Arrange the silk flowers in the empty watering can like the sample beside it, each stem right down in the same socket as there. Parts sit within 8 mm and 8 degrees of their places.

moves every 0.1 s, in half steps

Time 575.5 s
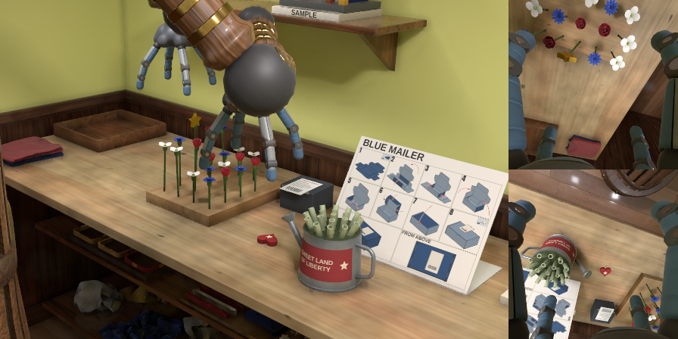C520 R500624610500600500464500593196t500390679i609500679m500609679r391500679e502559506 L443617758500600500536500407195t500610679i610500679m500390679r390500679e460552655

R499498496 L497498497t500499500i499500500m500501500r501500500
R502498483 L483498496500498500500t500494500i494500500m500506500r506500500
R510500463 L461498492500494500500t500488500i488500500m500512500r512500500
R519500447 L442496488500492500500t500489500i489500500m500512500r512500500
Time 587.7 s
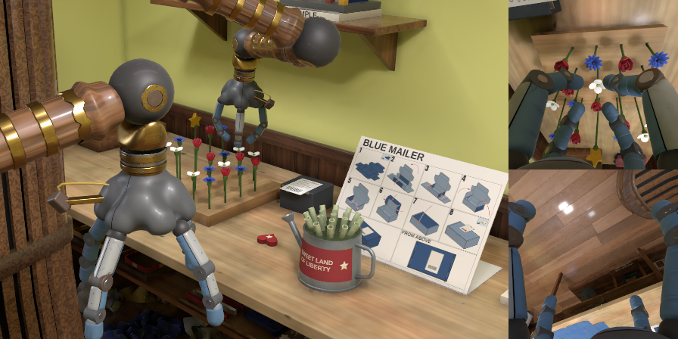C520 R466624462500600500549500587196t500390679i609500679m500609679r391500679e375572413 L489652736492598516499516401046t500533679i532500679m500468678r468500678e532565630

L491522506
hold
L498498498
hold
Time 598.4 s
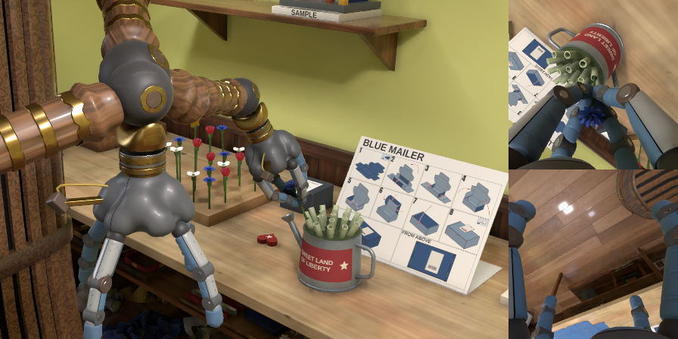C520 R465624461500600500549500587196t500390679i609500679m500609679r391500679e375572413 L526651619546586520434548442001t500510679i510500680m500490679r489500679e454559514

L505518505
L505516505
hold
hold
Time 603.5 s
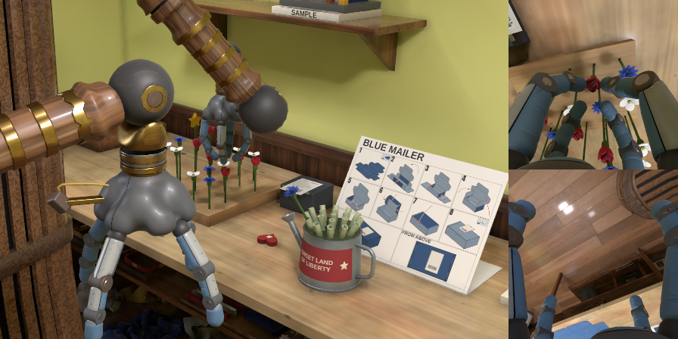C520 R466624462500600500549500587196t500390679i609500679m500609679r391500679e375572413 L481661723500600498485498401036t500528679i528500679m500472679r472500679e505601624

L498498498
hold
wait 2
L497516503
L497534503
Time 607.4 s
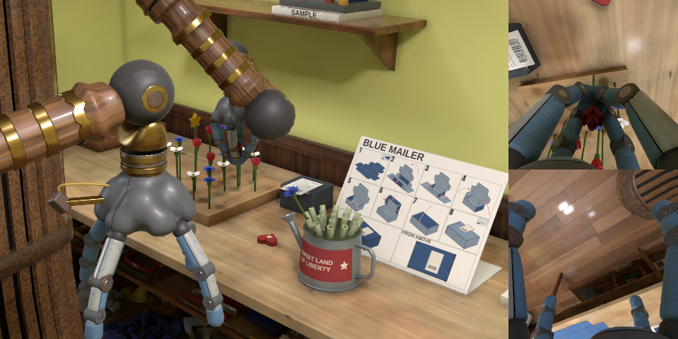C520 R466624461500600500549500587196t500390679i609500679m500609679r391500679e375572413 L491656703505600504486505401000t500510679i510500679m500490679r490500679e508597600

L543462413503498495500
L543464413501498496500
L542466411501498496500
L542468409503500495500
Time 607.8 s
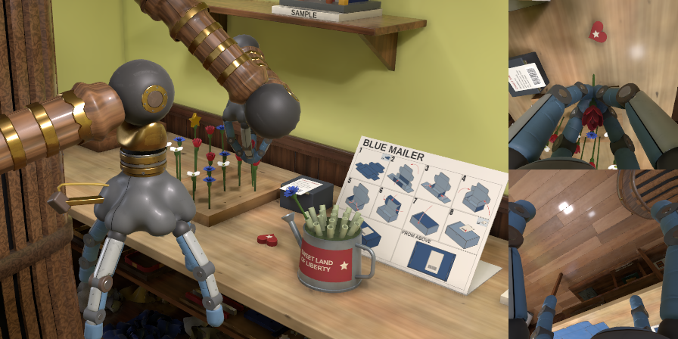C520 R466624461500600500549500587196t500390679i609500679m500609679r391500679e375572413 L501648683509599507488508401000t500510679i510500679m500490679r490500679e509589577

L544468409503500495500
L544470409503498495500
L544470411503498495500
L542472411503500495500e461434396
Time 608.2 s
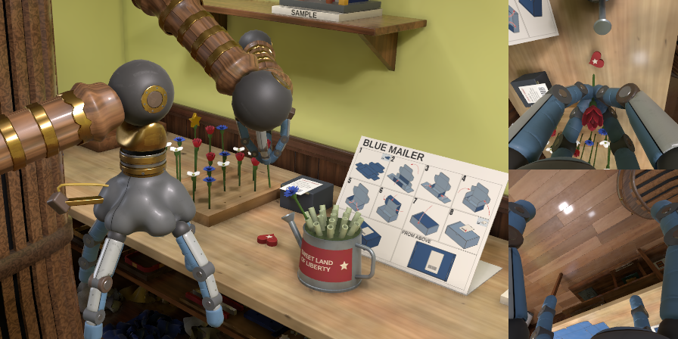C520 R466624461500600500549500587196t500390679i609500679m500609679r391500679e375572413 L511642663513599511489512401000t500510679i510500679m500490679r490500679e502577552

L542474409503500495500
L542478409503498495500
L542480409503498495500
L541482407503500495500
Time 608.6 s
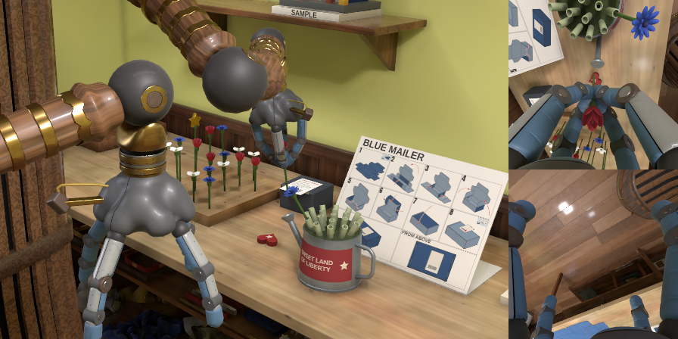C520 R465624461500600500549500587196t500390679i609500679m500609679r391500679e375572413 L520636643516598514490516402000t500510679i510500679m500490679r490500679e490563531

L541486407503500495500
L539492406503498495500
L537500406503498495500
L528514412503500497500
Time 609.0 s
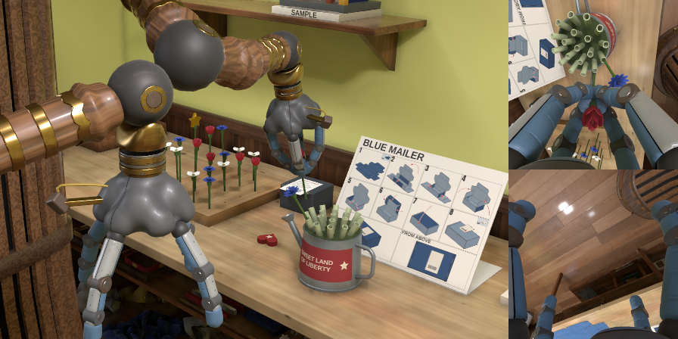C520 R465624461500600500549500587196t500390679i609500679m500609679r391500679e375572413 L529634621520597517492519402000t500510679i510500679m500490679r490500679e472550517

L520524422503500497500
L513530446
L508532472500498498500
L504522491
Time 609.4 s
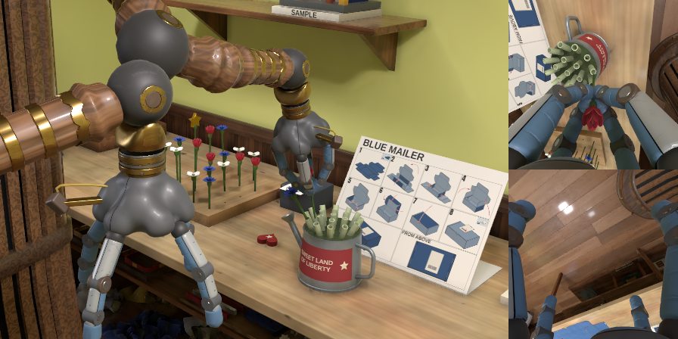C520 R465624461500600500549500587196t500390679i609500679m500609679r391500679e375572413 L533641608521596519493521402000t500510679i510500679m500490679r490500679e462548512

hold
hold
hold
hold
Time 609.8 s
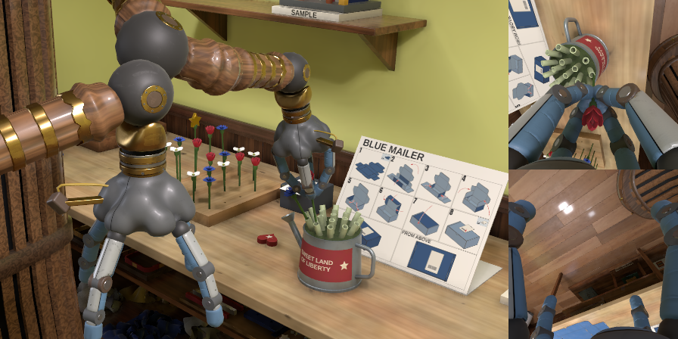C520 R465624461500600500549500587196t500390679i609500679m500609679r391500679e375572413 L533642608521596519493521402000t500510679i510500679m500490679r490500679e461548512

hold
L501500504r512498493
L501500506
hold
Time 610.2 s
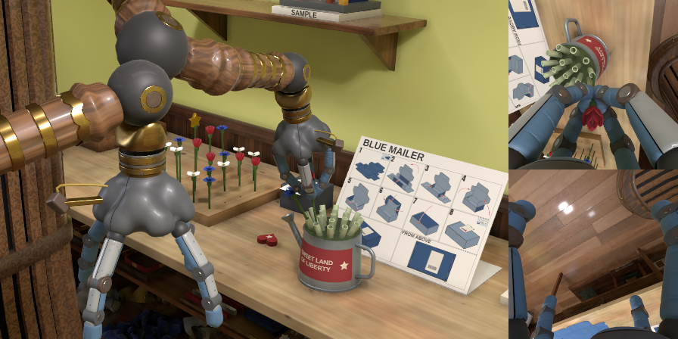C520 R465624461500600500549500587196t500390679i609500679m500609679r391500679e375572413 L533642608521596519493521402000t500510679i510500679m500490679r490500679e462548512

hold
hold
L501502504505500503500
L503504503507498505500
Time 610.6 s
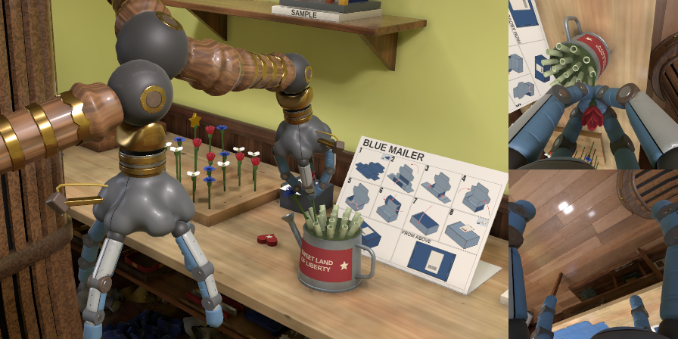C520 R465624461500600500549500587196t500390679i609500679m500609679r391500679e375572413 L533642608520596521493523403000t500510679i510500679m500490679r490500679e461548512

L505504503
L503506505
L502512508
L502514510
